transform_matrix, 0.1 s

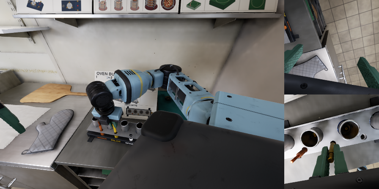R 412 -251 129, 7 -16 -99, -92 -40 0, 10. L 431 31 340, 0 0 -100, 0 100 0, 110. Base. Head -55 36. Camera 119 -72 537, 46 -66 -59, -82 -57 0
right matrix: 0.394 -0.916 0.071 0.412 -0.903 -0.401 -0.156 -0.251 0.172 -0.002 -0.985 0.129; gripper: 0.010
left matrix: -1.000 -0.001 0.002 0.431 -0.001 1.000 -0.001 0.031 -0.002 -0.001 -1.000 0.340; gripper: 0.110
base: 0.000 0.000 0.000
head: -0.960 0.629

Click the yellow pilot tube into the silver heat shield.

right matrix: 0.394 -0.916 0.071 0.411 -0.903 -0.401 -0.156 -0.251 0.172 -0.002 -0.985 0.127; gripper: 0.000
head: -0.958 0.629
